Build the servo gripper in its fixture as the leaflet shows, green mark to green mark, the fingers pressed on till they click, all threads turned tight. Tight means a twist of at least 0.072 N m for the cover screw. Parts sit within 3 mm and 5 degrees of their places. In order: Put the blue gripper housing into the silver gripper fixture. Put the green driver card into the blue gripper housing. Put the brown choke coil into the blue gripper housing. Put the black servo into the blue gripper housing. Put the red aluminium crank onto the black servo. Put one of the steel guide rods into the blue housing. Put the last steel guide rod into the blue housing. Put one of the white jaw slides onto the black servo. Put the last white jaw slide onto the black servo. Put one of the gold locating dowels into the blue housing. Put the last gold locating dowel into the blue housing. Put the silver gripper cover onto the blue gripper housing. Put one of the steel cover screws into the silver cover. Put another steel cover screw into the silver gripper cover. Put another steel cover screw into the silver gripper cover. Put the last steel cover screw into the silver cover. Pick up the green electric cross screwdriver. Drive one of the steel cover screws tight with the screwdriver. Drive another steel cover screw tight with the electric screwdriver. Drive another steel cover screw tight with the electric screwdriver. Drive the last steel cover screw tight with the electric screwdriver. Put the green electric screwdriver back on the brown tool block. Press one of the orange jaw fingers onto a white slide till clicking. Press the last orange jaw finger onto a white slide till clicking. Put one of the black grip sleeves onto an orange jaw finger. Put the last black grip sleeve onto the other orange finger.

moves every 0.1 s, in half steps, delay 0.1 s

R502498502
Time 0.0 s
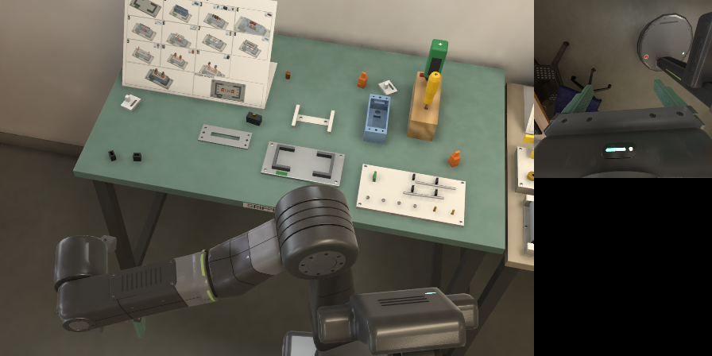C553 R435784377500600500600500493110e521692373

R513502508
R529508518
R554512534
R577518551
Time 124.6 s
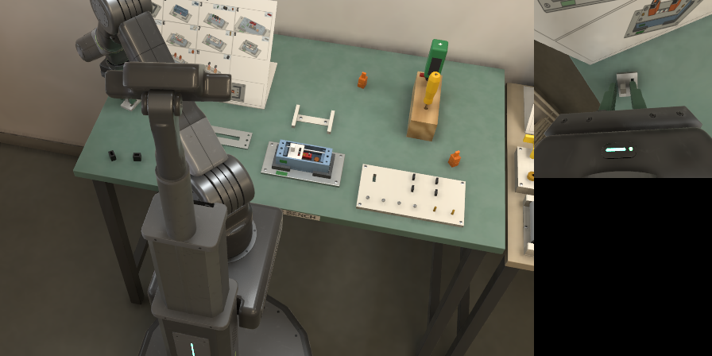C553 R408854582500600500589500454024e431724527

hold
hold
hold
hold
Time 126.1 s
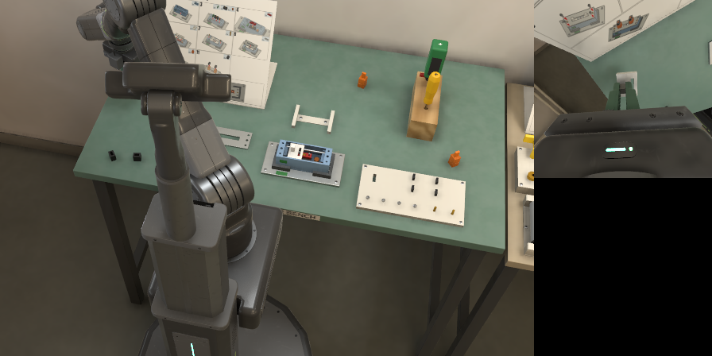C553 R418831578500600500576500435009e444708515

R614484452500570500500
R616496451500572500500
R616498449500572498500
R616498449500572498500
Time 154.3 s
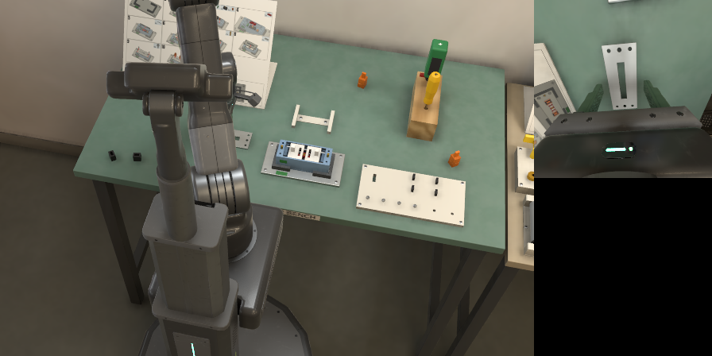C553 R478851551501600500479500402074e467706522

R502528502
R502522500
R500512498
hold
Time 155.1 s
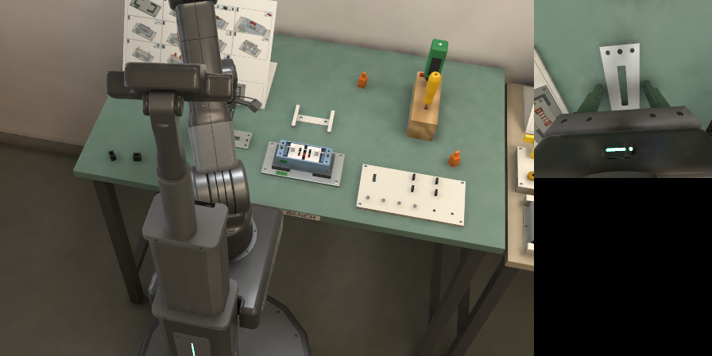C553 R478857551500600500479500402074e467709527

R502498498500500500460
hold
R500500498
R500500498500500500460
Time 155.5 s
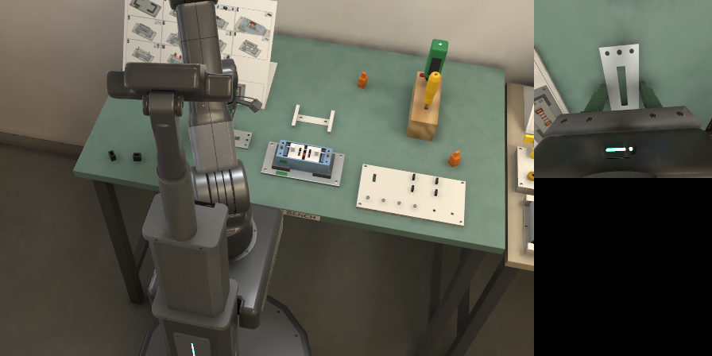C553 R478857551500600500480500402058e467709527

R500500498500500500490
R500500498500500500490
R500500498500500500490
hold
R502490500
R502470500
R509444494
R524418488
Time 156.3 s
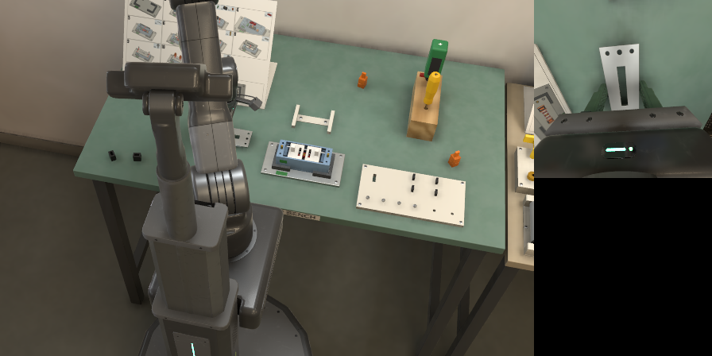C553 R478852551500600500479500402058e469705520

R551418478
R582438467
R605464459
R615484456
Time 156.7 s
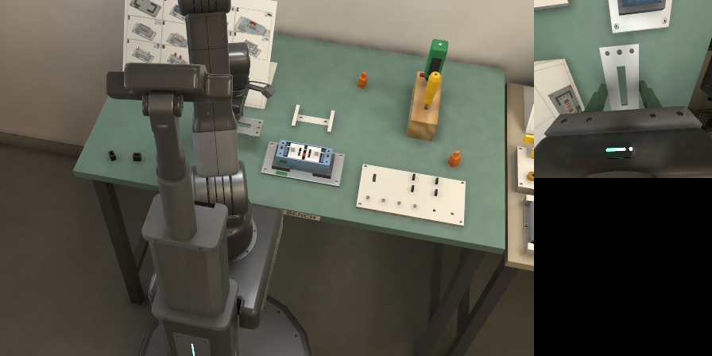C553 R491838546499600500480500402058e479696505

R616496455
R616500455499500496500
R616500453
R614500454
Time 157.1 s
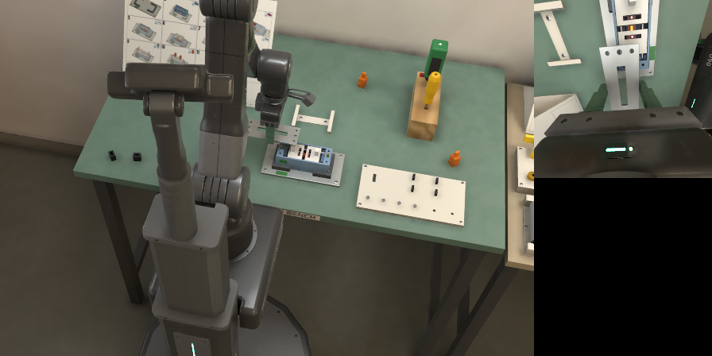C553 R516836536500600500479500402058e492696501

R607500457
R591500463
R571500473
R548500482
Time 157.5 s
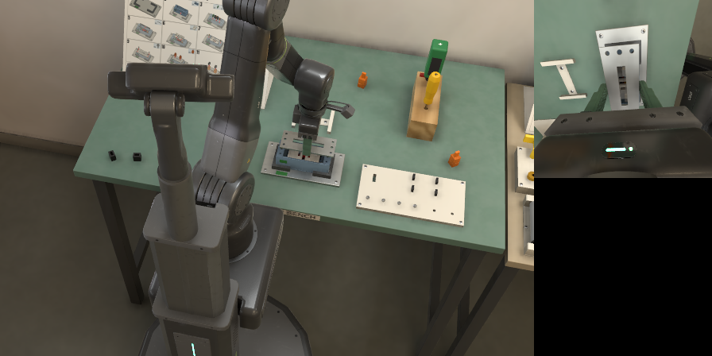C553 R537836528500600500479500402058e502697500

R527502490
R511500494
hold
hold
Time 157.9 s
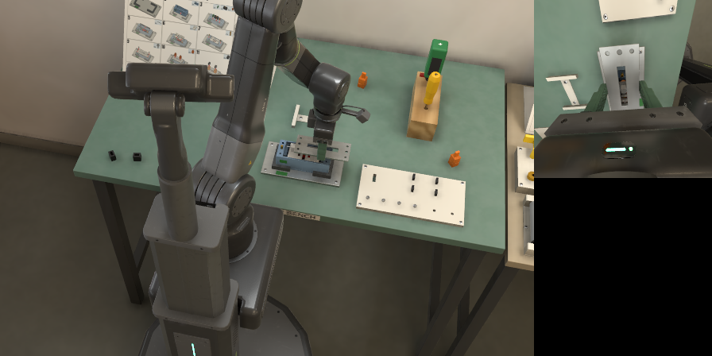C553 R542836526501600500480500402058e504697500

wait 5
R498500500
R496500501
hold
hold
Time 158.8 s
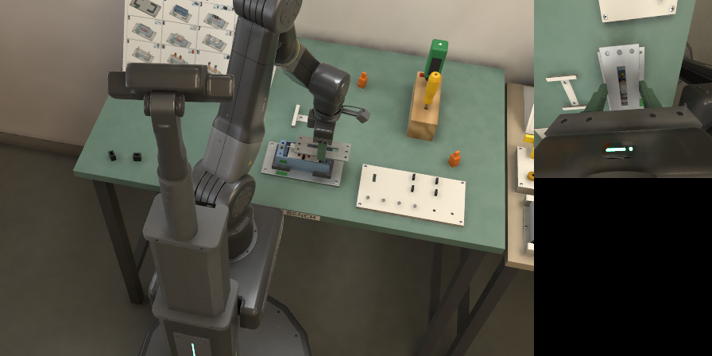C553 R542837526501600500479500402058e504697500

hold
R486498502
R474500504
R466500505
R464500506
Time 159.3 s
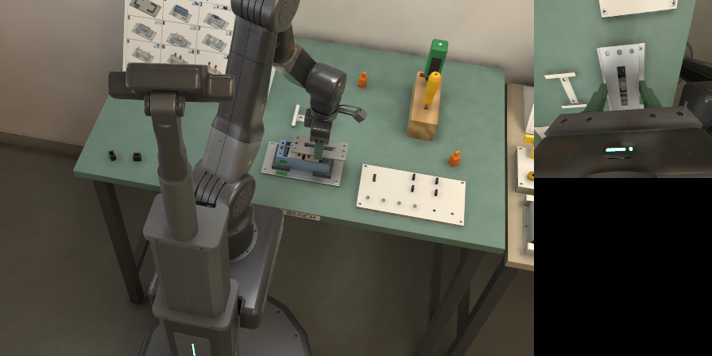C553 R539837527501600500479500402058e502697500

R462502506
R464504506
R478512503
R492516501
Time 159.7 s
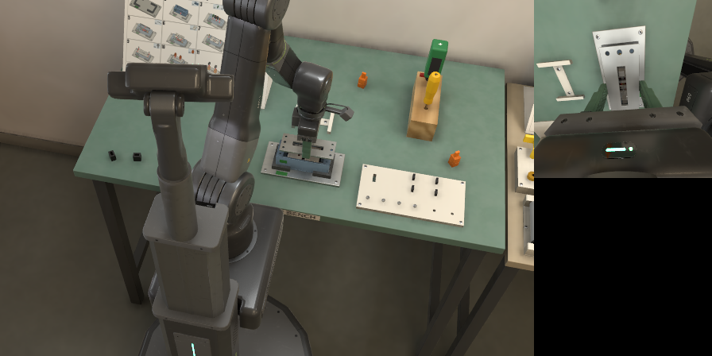C553 R531838528501600500479500402058e499697502

R500514500
R500508500
hold
R498500498
